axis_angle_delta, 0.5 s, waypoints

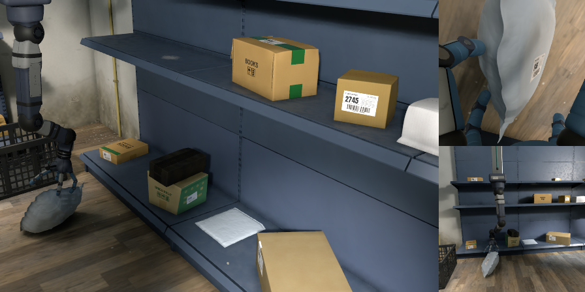R 48 96 222, -31 -3 -95, 24 96 -11, 150, tips 0 -54 146, 114 0 129, 0 113 130, -59 -1 146. Base. Camera -451 -1885 1217, 53 76 -38, 82 -57 1

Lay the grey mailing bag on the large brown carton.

position: -0.1 -0.3 0.0; rotation: 0.89 0.44 0.12 0.2; gripper: 15.0; thumb: 0.0 0.2 -0.1; index: 0.0 0.0 0.0; middle: 0.0 0.1 -0.1; ring: 0.0 0.1 0.1
base: -0.1 0.2 0.0
